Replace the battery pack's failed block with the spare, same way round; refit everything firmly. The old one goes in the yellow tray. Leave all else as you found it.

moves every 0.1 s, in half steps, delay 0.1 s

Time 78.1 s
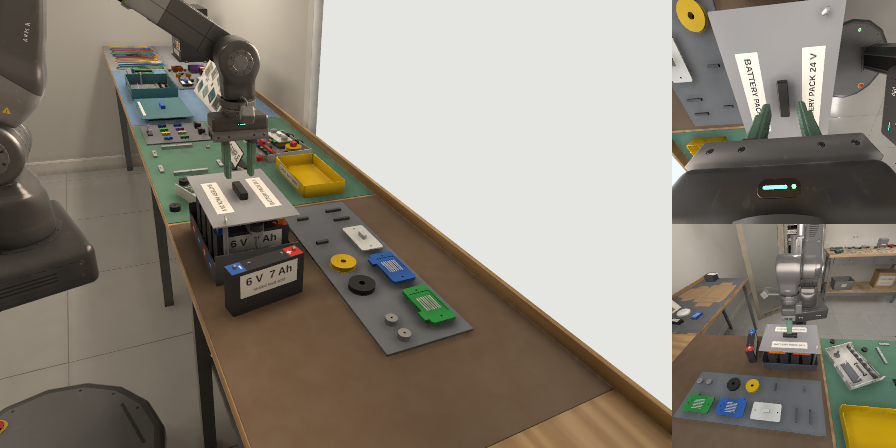C529 R457604476500600500411500455037e387486465

hold
hold
hold
R500526500
R500550500
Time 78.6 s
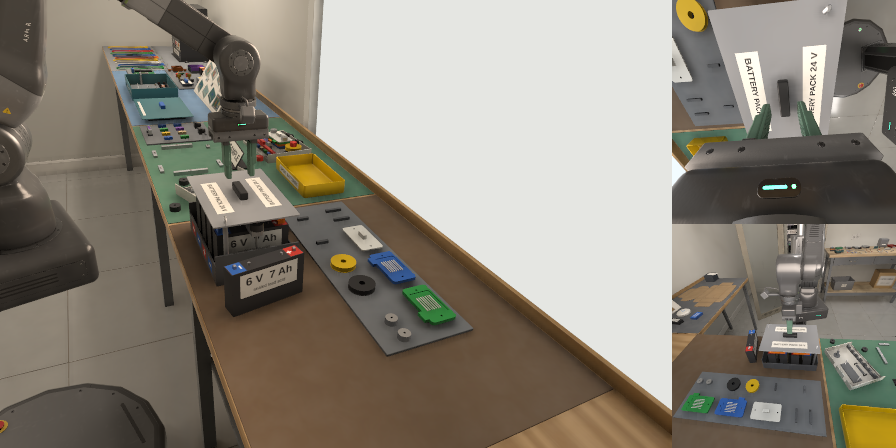C529 R457605477500600500411500455037e387486465

R498550501
R497534499
R497516499
hold
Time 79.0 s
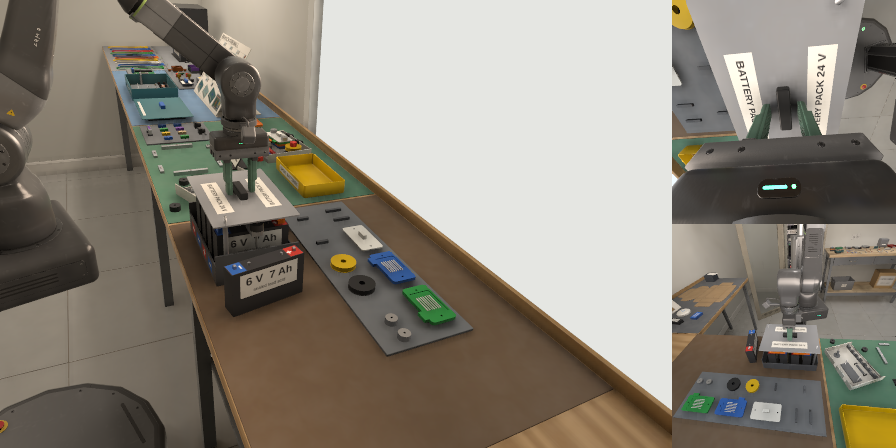C529 R457614477500600500411500455037e393489468

hold
R498498501499500498463
hold
hold
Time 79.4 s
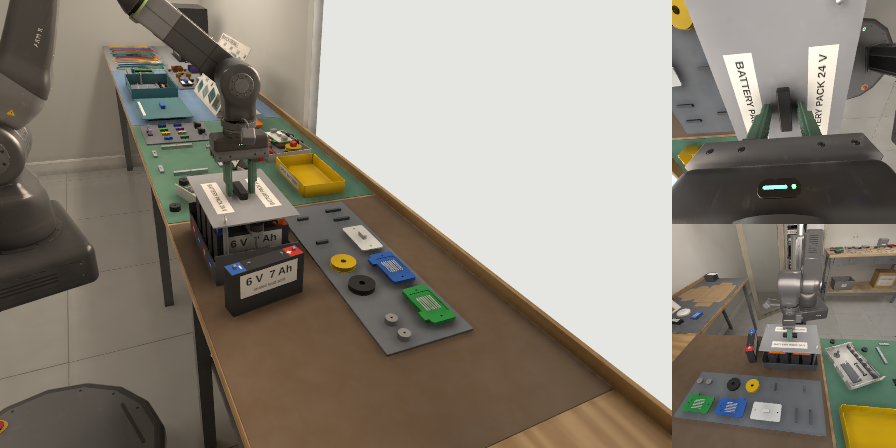C529 R457614477501600500411501455037e393489468

R497498499
hold
R497498499500500500500
hold
R498490501
R498482501
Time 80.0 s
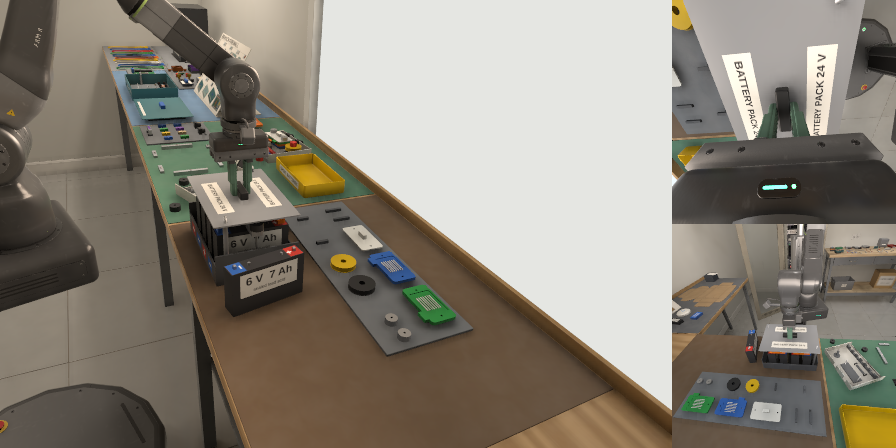C529 R457614477500600500410500456017e393489468

R498478501
R498476501
R497468499
R497460499
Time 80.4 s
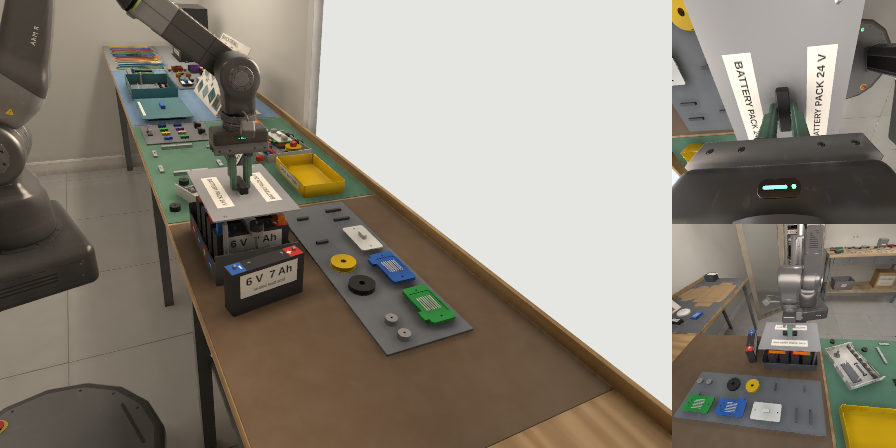C529 R457611477500600500410500455017e391488467

R497470499
hold
hold
hold
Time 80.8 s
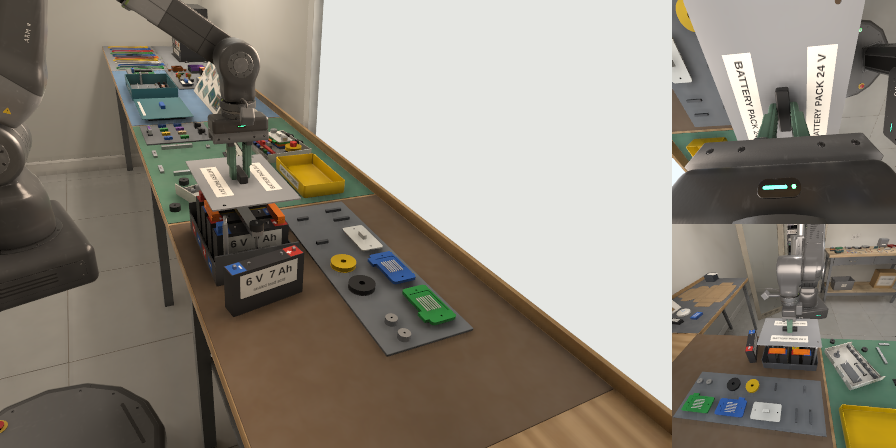C529 R457605477500600500410500455017e387486466

R509488478
R524478452
R541480422
R549492403
